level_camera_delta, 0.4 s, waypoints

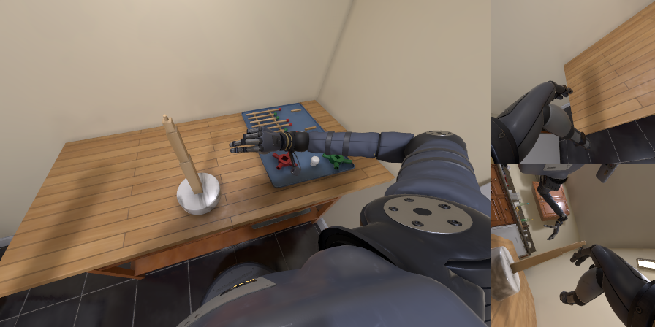R -22 382 363, -95 28 11, -29 -76 -58, 66, tips 15 6 124, 23 87 126, 6 87 126, -10 40 66, -21 39 60. L -519 272 48, 0 100 0, 42 0 -91, 96, tips 15 12 123, 21 -106 124, 4 -106 125, -13 -107 122, -28 -104 102. Base. Camera 546, 0 78 62, 100 0 0

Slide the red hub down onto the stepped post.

R538504517458529494499t500500500i500500500m500500500r500500500l500500500 B500500500
